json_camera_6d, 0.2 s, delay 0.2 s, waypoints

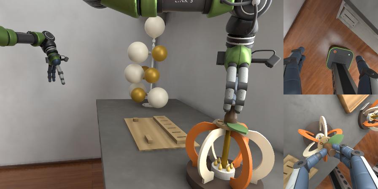R 211 28 443, -18 97 -15, -32 -20 -93, 11, tips 0 -17 144, 12 12 146, -12 11 146. L -476 -78 1068, 4 97 25, 73 15 -67, 126, tips 0 75 145, 12 -74 147, -12 -74 147. Camera 1098, 5 -98 -19
{"right": {"position": [0.211, 0.028, 0.443], "rotation": [0.931, 0.116, -0.346, -0.320, -0.197, -0.927], "gripper": 0.011, "thumb": [0.000, -0.017, 0.144], "index": [0.012, 0.012, 0.146], "middle": [-0.012, 0.011, 0.146]}, "left": {"position": [-0.476, -0.078, 1.068], "rotation": [0.682, -0.206, 0.701, 0.730, 0.146, -0.668], "gripper": 0.126, "thumb": [0.000, 0.075, 0.145], "index": [0.012, -0.074, 0.147], "middle": [-0.012, -0.074, 0.147]}}

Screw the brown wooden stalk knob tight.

{"right": {"position": [0.213, 0.026, 0.442], "rotation": [0.513, 0.187, -0.838, -0.782, -0.302, -0.546], "gripper": 0.000, "thumb": [0.000, 0.004, 0.134], "index": [0.012, -0.005, 0.139], "middle": [-0.012, -0.005, 0.139]}, "left": {"position": [-0.477, -0.078, 1.068], "rotation": [0.682, -0.206, 0.701, 0.730, 0.144, -0.668], "gripper": 0.126, "thumb": [0.000, 0.075, 0.145], "index": [0.012, -0.074, 0.147], "middle": [-0.012, -0.074, 0.147]}}
